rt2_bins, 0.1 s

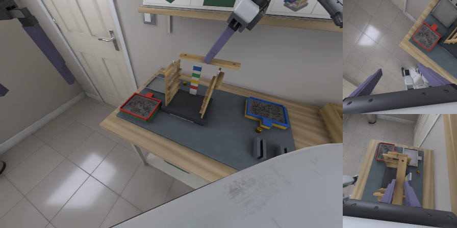R 500 -298 271, 31 28 -91, 70 -71 2, 31. L 468 200 293, 0 0 -100, 0 -100 0, 128. Base. Camera 143 -26 451, 61 -22 -76, -33 -94 0

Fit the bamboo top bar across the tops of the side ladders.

0 131 138 127 128 128 128 214 128 128 128 128 128 128 0 128 128 128
